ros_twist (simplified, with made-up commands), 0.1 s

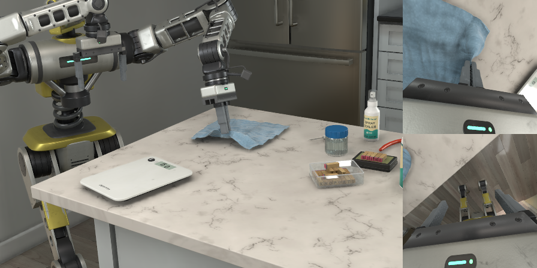R 341 -14 1093, 0 0 -100, 0 -100 0, 110. L 543 245 953, 31 -1 -95, 51 -84 18, 2. Camera 2022 -611 1523, -84 44 -32, 48 87 -5

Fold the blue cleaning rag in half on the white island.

right_twist: {linear: {x: 0.000, y: 0.001, z: 0.000}, angular: {x: 0.00, y: 0.00, z: 0.00}}
right_gripper: {position: 0.110}
left_twist: {linear: {x: -0.063, y: 0.113, z: 0.049}, angular: {x: -0.63, y: -0.34, z: 0.00}}
left_gripper: {position: 0.004}
